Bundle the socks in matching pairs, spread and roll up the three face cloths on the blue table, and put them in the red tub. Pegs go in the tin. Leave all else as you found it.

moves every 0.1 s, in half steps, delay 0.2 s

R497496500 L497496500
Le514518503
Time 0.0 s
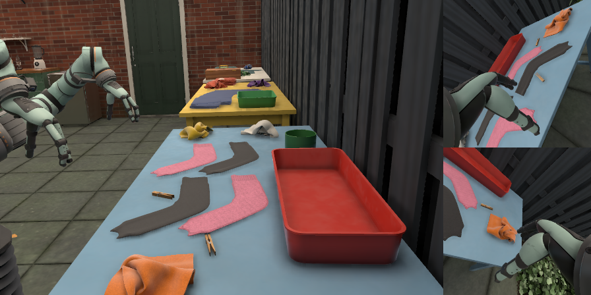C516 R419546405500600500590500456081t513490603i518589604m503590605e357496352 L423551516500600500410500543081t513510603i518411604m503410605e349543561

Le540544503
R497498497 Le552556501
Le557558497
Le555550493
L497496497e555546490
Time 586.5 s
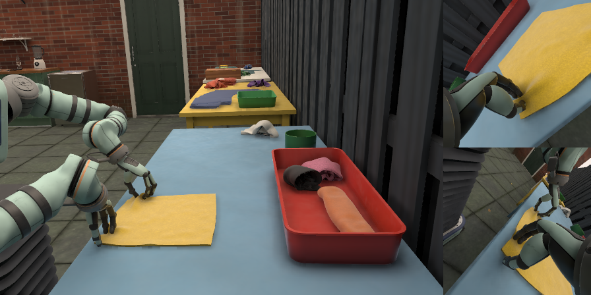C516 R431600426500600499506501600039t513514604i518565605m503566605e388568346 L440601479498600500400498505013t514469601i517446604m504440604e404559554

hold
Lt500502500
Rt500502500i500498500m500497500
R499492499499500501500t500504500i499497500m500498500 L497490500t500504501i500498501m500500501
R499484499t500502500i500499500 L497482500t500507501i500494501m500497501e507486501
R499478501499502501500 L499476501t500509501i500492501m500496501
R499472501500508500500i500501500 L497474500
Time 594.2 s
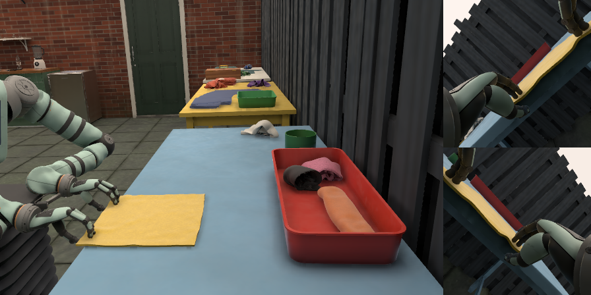C516 R418604431564577497577436496025t513521604i518558606m503559605e384584359 L420604472564576497424565504025t513479605i518441606m504441605e393581547

R503494500t500504500i500492499m500494499 L503496500t500495500i500508499m500505500
R503494500i500492499m500494499 L503496500t500495500i500509499m500506500
R503494500t500504500i500492499m500495500 L503496500t500495500i500509499m500506500
R503496500t499504500i500493499m500495500 L503496500t500495500i499503499m500506500
R503496500t499504500i500493499m500495500 L503496500t500495500m500507499
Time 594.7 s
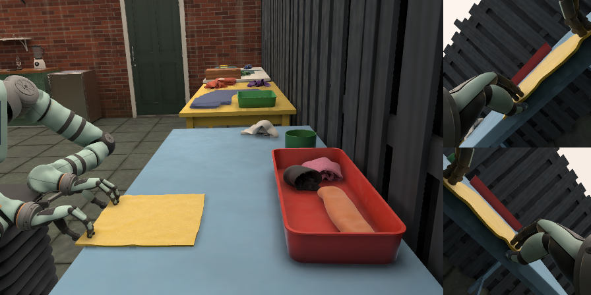C516 R419603430564577497577436496012t513526604i518551606m503551605e385584359 L421603472564576497424565503012t513472605i518448606m504447606e394580547

R503494500t500504500i500493499m500494500 L503496500t500495500m500507499
R503494500t500505500i500493499m500494500 L503496500t500495500m500502499
R503496500t500506500i500493499m500494500 L503494500t500494500
Rt500507499i499497499m500493499 L503496500t500493499
R500498500t500509499m500493499 Lt500495498i500503499m500503499
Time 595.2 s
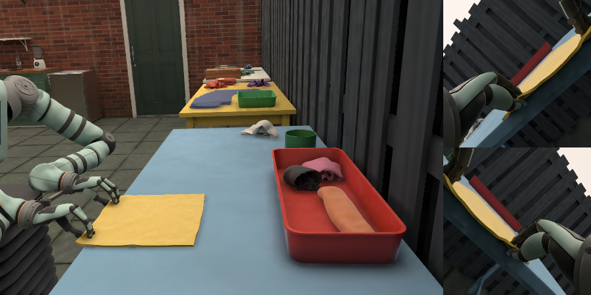C516 R420602430564577497577436496003t513529605i518545606m503545606e386583359 L422602472564577497424564504003t513466605i517450605m504451606e394580547

Rt500508498i499494498m501496498 L500496500t501490496i500507498m500507498
Rt501513496i499490497m501495497
Rt502517494i499488495m501493496
Lt501488496i500507498
Lt501487496
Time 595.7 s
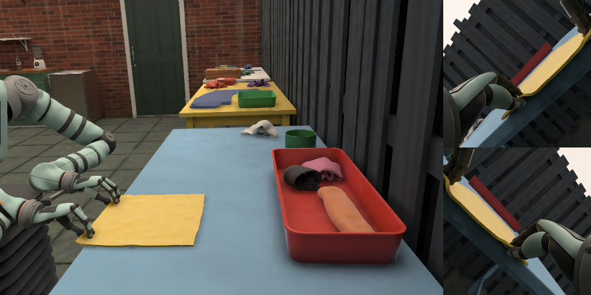C516 R421602430564577497577436497000t513531606i518543606m503543607e386583359 L423602472564576497424564504001t513465605i518451605m503453606e394579547

Lt501486496i500508498m500506498
Lt501485495
R499498499 L499496499500500503500
R499494499500500506500 L500492500500500506500i499508497
R500490500501500513500 L500486500500500511500m501506497
R501484499501500516500 L500482500501500518500
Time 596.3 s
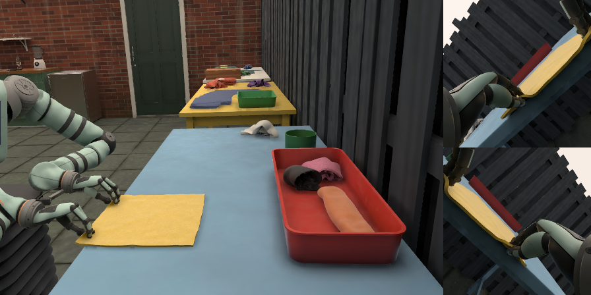C516 R421601430563578497578437497000t514532606i520542606m503542606e386583359 L423602472563578497422563503000t512464605i519451606m503453606e394579547

R503480497501500521500 L503480500503500523500e510490501
R504482499501500527500 L503480500501500527500e511490500
R507482499501500530500 L506480500501500530500
R508484500501500530500 L508484500501500530500
R508486500501500530500e503504511 L508486500501500530500
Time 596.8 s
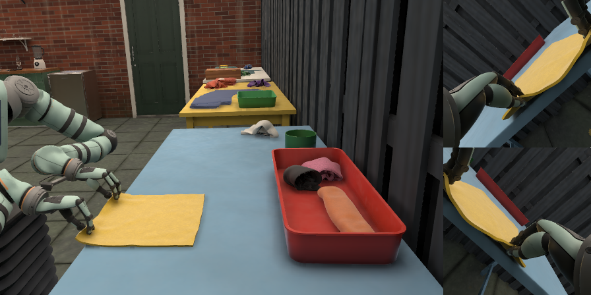C516 R421598430546589498589454496000t514531606i520542606m503541606e385583358 L423598472546589498411546504000t512464605i518451606m504453606e396578547

R510486499500500531500e507504516 L510486499501500530500
R511488500500500531500e506506520 L511488497501500530500
R511490500503500531500e506508523 L513490499502500533500
R511492500503500531500e509506523 L511492500502500533500
R511496500501500530500e518494516 L511494500501500530500
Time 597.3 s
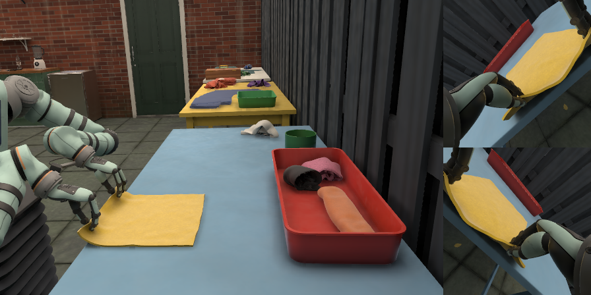C516 R424596430518598499598482495000t514531606i520542606m503541606e386585362 L426595472518598499402518505000t512465606i518452605m504453606e397578545

R513496501501500530500e534472503 L513496499501500530500
R514494500500500531500e544454493 L513496499502500533500
R516494499500500531500e544446487 L516496499502500533500
R516496499503500531500e540446486 L516496499501500530500
R514496500503500531500e534450489 L514496500501500530500
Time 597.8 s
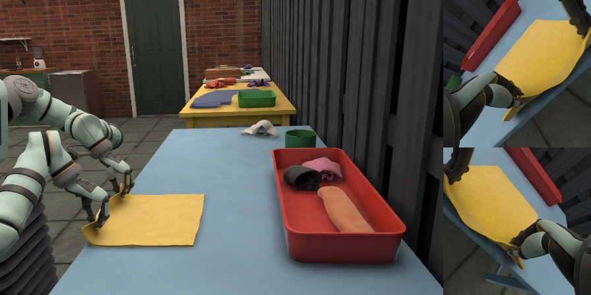C516 R427595430488599500599512495000t514531606i520542605m503541606e393580365 L429595472487599501401487505000t512465606i518452605m504454606e402573543

R516496499502500533500e528460497 L516496499501500530500
R516498499502500533500 L516498499500500531500
R514500500501500530500 L514500500502500533500
R514500500501500530500 L516500501501500530500
R516500499503500531500 L516502499501500530500
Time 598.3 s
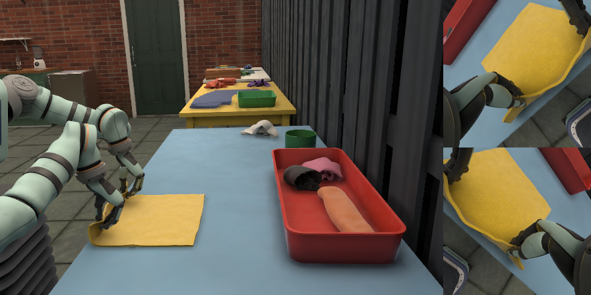C516 R431595430458591502591542496000t513531606i520542605m503541606e402568363 L433595472458591502409458505000t512465606i518452605m504454606e408567541

R516504499503500531500 L516504499501500530500
R513508499501500530500 L514506500501500530500
R513508499501500527500e513498524 L511508500500500528500e511498475
R511506500501500524500e510502524 L511508500501500524500e508500475
R508506500500500517500 L508506500501500518500e508498477
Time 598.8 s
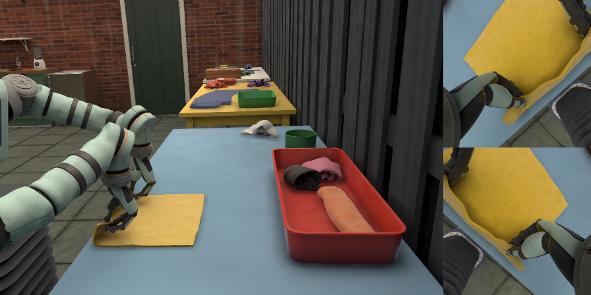C516 R435597429433574503574567497000t513531606i520541605m503540606e406563367 L437596471433574504426433504000t512465606i518452605m504454605e412561536

R504504499500500511500 L506502500500500511500
R500500500501500507500 L501500501500500506500
hold
hold
hold
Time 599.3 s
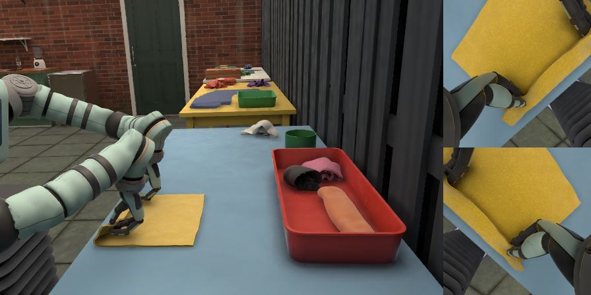C516 R436598430424565504565576497000t513531606i520541605m503540605e408563371 L438598472424564504436424504000t512465606i518452605m504454605e414561532

R499498499 L499498499
R500496500t500515495i497491496m500496498 L499496499t501487495m500504498
R500494500t500508497i498498499m500501499 L497494500t501495498i499504499m500501499
Rt500503499i499503500m500504500 Lt500503499i499500500m500498500
R499494499t500496499i499509500m501511500 L499494501500498500500t500507499i500497500m500495500
R500494500t500500499i499505499m501506500 Lt500505499i500498500m500497500
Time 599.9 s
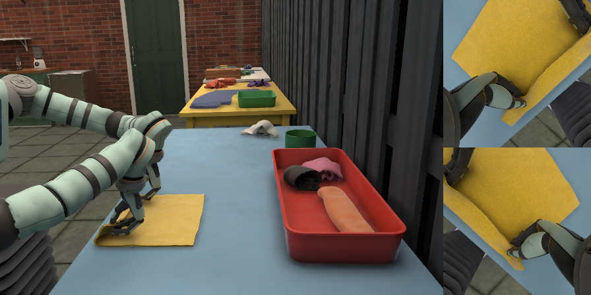C516 R437598430424565504565576497000t513531606i519543606m503541605e408562371 L438598471424565504435424504000t512466606i518452605m504454605e414561532

R500496500499500499500t500494499i499509499m501510500 Lt500507499i500495500m500495500
Ri500505500m500505500
L497496500500500497500t500503500
R500496500 Li500499500
L497498500500500500500
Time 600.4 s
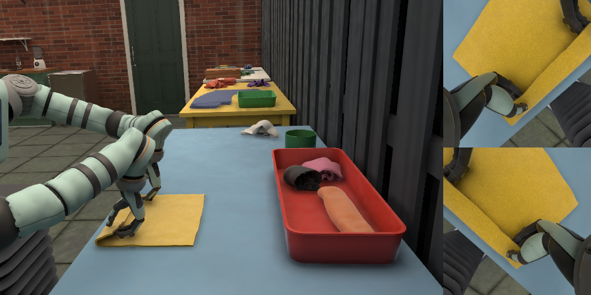C516 R437597429424565503565576497014t513527604i518553605m504553605e409562371 L439597471424565503435424503014t512474604i518447605m504448605e414560532

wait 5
L497496500
hold
hold
R503496500500502497500 L504496501500500497500
R511496500 L511494500
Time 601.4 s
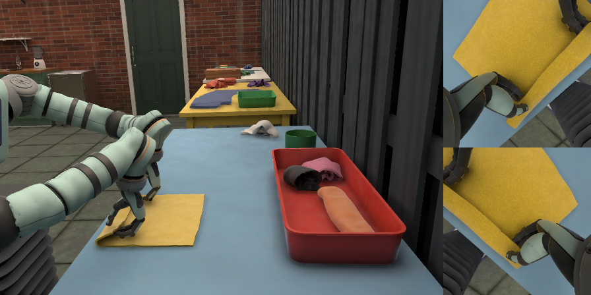C516 R437597429424565503565576497015t513526604i518553605m504553605e409562371 L438597471424565503435424503015t512475604i518447605m504447605e414560532

R518494499500500494500 L518492499500500494500
R521490499499500490500t500497500i500503500m500504500 L523490500499500490500t500503500i500497500m500497500
R517484500499500484500t500491500i500509500m500509500 L517486500499500484500t500508500i500492500m500491500
R510478501499500479500t500490500i500510500m500510500 L508478500499500479500t500510500i500490500m500490500
R501468501499500473500 L501468501499500473500e496502510
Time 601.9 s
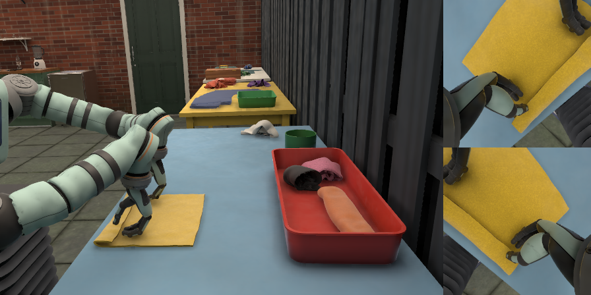C516 R442596429428570503570572496018t513524604i518555605m504555605e409561372 L443596471428570503430428503018t512476604i518445605m504445605e415560531

R496462501500500469500m500503500 L496462501500500469500e494502514
R492472500498500467500e489512486 L492472500500500466500
R484486499498500467500e484522487 L486486500498500467500
R473492501498500467500e480524483 L476494501500500469500
R460496503497500469500e479522482 L465496502500500469500
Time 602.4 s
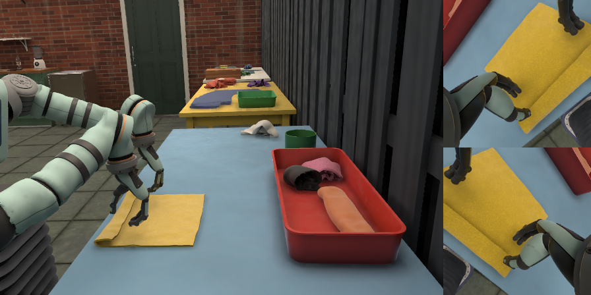C516 R442590429453588503588547495036t512515604i518564605m504564605e407563367 L444590471453588502412453504036t512485604i518436605m504436605e412561536

R455498503497500469500 L456496502498500467500
R455498503498500467500 L456498502498500467500
R460502503498500467500 L462502502498500467500
R469506500499500470500 L470506501499500470500
R477510500497500475500 L479510501500500475500
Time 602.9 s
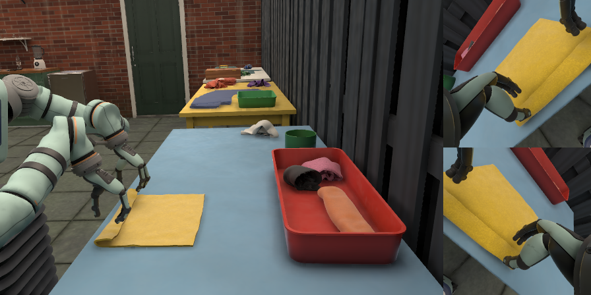C516 R433590430481598501598519495036t512515604i518564605m504564605e402567363 L435590472481598501402481504036t512485604i518436605m504436605e408565542

R482514501497500477500e476536501 L483512500500500477500e475536503
R487512501500500483500 L486512500500500483500
R490508501500500489500 L490508499500500489500
L494504500
L497500500
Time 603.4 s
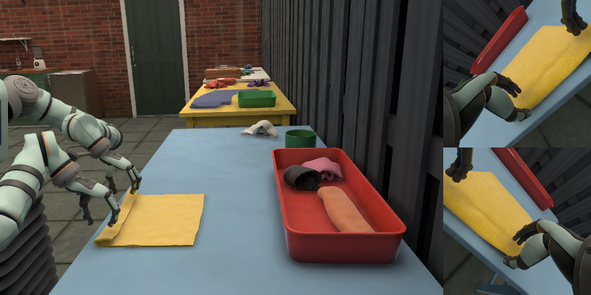C516 R429594430502600500600498494036t512515604i518564605m504564605e396575361 L431593472502600500400502504036t512485604i518436605m504436605e402573544

hold
hold
R497500500 L497500500
R499504499 L494504500
R500508500 L494508500
R500512500499498499500 L494512500499502499500
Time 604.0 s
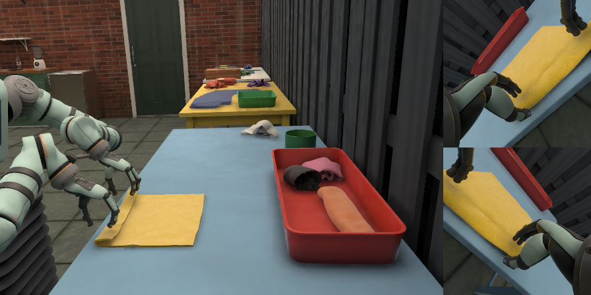C516 R429595430503600500600497494036t512515604i518564605m504564605e395576361 L431594472503600500400503504036t512485604i518436605m504436605e401574544

R500516500 L493518499
R497518500 L492520500
R489514500500500497500 L492512500500500497500
R482508501501500493500 L489506500500500494500
R476504501501500487500 L483504500500500489500
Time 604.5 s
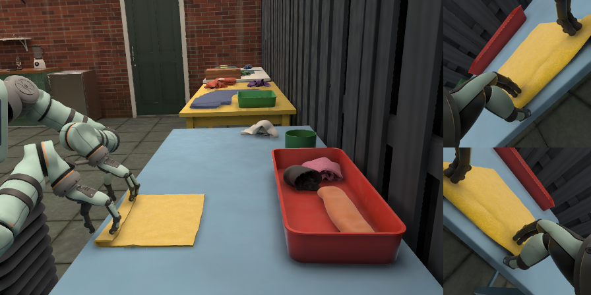C516 R429600430504600499600496495036t512515604i518564605m504564605e392578360 L430599472504600500400504505036t512485604i518436605m504436605e398577545

R473502501500500483500 L479504501499500482500
R472504500497500477500 L476504501499500476500
R473506501497500475500 L473504501499500473500i500501500
R475506503499500473500i499499500m500499500 L475506500499500473500
R479506501500500472500 L480506500499500473500e490506507
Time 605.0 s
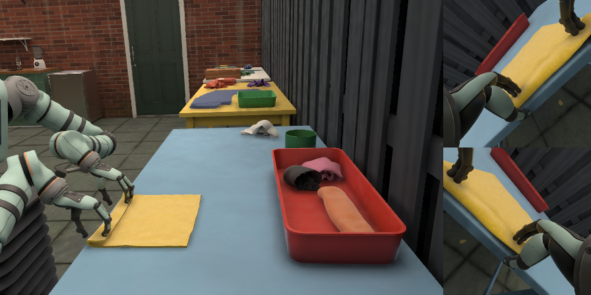C516 R424601430518598499598482495037t512515604i518564605m504564605e388581359 L426601472518598499402518505037t512485604i518436605m504436605e394580547

R482506501499500473500 L482506501499500473500e494502506
R484506501499500473500i500498500 L484506501500500472500m500501500e493502504
R484506501499500473500 L484506501500500472500e493502501
R486506500499500473500m500498500 L484506501499500473500e496502501
R486504500500500477500 L486504500497500477500i500501500e497502500
